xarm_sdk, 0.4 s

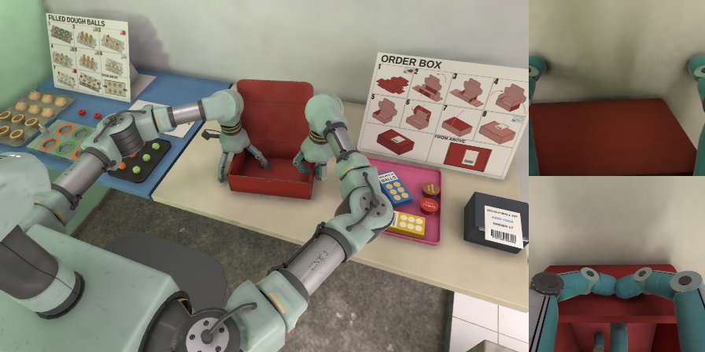R 610 -209 844, -1 7 -100, -93 36 3, 6, tips 0 -8 133, 7 2 128, -14 10 132. L 605 37 813, 2 0 -100, 78 63 1, 142, tips 0 82 147, 71 -41 146, -79 -46 143. Base. Camera -16 -370 1593, 58 30 -76, 37 -92 -8
right.set_servo_cartesian([610.5, -209.5, 843.8, 178.2, 3.6, -111.4])
right.set_gripper_position(35)
right.move_thumb(0.0, -8.3, 132.8)
right.move_index(6.7, 2.4, 128.3)
right.move_middle(-13.8, 10.4, 132.4)
left.set_servo_cartesian([604.9, 37.3, 813.3, 179.4, 0.8, 129.1])
left.set_gripper_position(850)
left.move_thumb(0.0, 82.2, 146.5)
left.move_index(71.0, -40.9, 146.3)
left.move_middle(-78.8, -45.7, 142.8)
base.move(0.0, 0.0, 0.0)

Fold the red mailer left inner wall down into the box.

right.set_servo_cartesian([610.2, -209.8, 844.1, 178.1, 3.7, -111.4])
right.set_gripper_position(823)
right.move_thumb(0.0, -76.2, 148.2)
right.move_index(69.3, 40.2, 146.9)
right.move_middle(-68.3, 39.2, 147.7)
left.set_servo_cartesian([604.5, 38.4, 811.9, 179.3, 0.6, 129.0])
left.move_thumb(0.0, 82.0, 146.6)
left.move_index(71.5, -41.4, 146.3)
left.move_middle(-72.0, -41.8, 146.1)
base.move(0.0, 0.1, 0.0)
